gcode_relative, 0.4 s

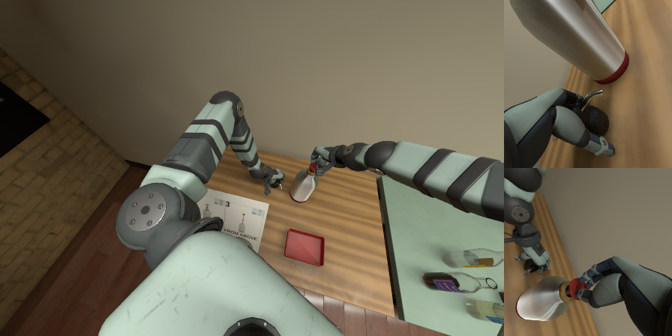R 515 83 264, 0 0 -100, 65 76 0, 6, tips 12 30 104, 20 48 105, 4 47 105, -9 34 51. L 475 203 26, -1 0 -100, -92 39 1, 79, tips 12 6 104, 18 -85 105, 3 -86 105, -11 -86 102. Base. Head 40 58. Camera 109 46 774, 41 34 -85, 64 -77 0

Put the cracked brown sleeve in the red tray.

T1 G91 G1 X0.2 Y0.2 Z76.2 A0.0 B0.0 C0.0 S0.0
T1 M100 (ring) 0.0 1.4 -3.0
T2 G91 G1 X0.5 Y0.0 Z27.1 A-0.1 B-0.3 C0.0 S79.5
